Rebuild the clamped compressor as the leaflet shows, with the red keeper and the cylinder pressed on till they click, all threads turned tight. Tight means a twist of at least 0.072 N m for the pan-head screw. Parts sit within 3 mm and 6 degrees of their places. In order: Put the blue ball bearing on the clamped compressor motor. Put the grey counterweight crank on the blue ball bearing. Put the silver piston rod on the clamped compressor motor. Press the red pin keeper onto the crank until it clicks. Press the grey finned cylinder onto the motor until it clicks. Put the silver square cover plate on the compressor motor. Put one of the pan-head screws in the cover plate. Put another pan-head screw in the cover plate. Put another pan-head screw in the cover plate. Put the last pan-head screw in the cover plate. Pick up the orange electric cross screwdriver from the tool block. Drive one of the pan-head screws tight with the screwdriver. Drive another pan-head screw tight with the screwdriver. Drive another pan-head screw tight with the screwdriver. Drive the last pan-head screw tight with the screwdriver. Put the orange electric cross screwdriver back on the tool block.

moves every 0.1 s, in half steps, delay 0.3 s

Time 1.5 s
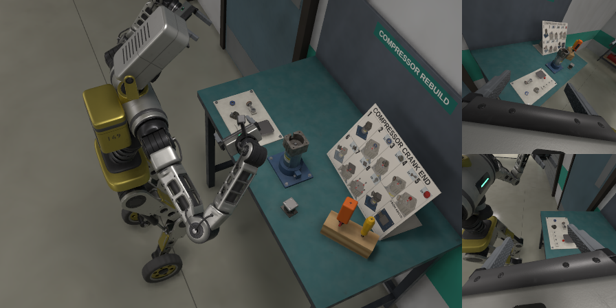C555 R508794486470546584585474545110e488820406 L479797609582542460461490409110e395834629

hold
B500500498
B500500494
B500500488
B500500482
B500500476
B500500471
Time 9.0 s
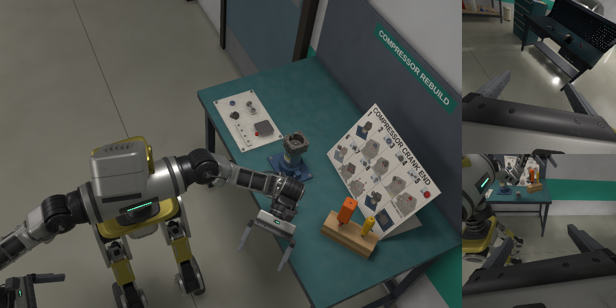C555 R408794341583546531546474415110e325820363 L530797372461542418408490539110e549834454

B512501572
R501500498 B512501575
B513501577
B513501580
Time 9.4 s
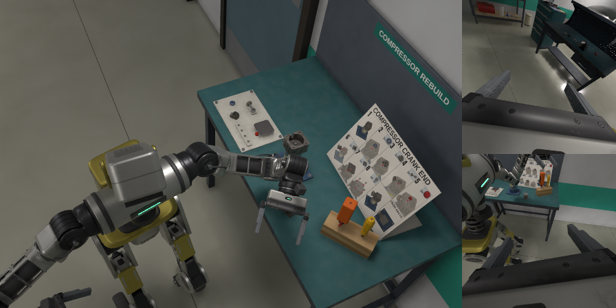C555 R427794335577546545560474425110e344820340 L542797387476542412403490522110e545834473

B513501581
B513501582
B514501583
B514501584
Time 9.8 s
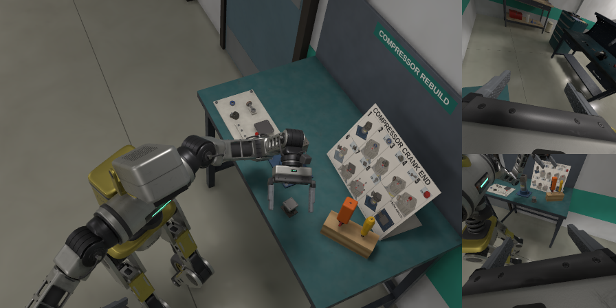C555 R457794332562546564578474443110e372820317 L554797413500542409401490495110e536834494

B514501584
B514501584
B513501583
B513501581
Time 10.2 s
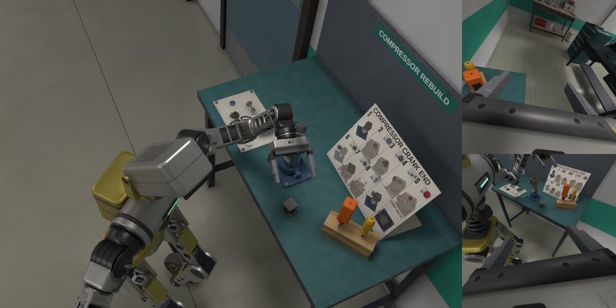C555 R482794336546546576589474462110e407820301 L559797437521542412404490473110e521834514

B513501579
B513501577
B512501575
B512501572
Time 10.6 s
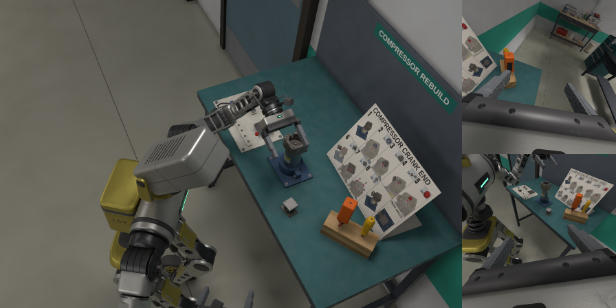C555 R512794350522546586596474489110e445820294 L557797468545542421416490447110e501834530

B511501568
B511500565
B510500561
B509500557
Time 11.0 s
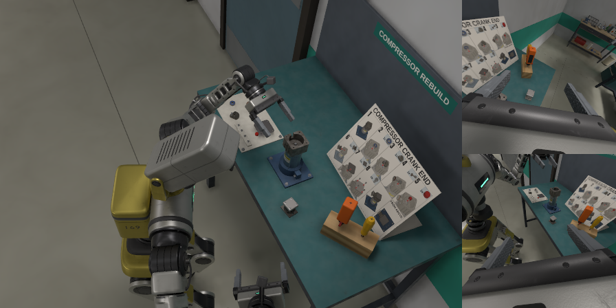C555 R532794366502546589596474511110e480820297 L549797491562542433430490429110e480834539

B508501552
B508501547
B507500542
R500500498 B506500537
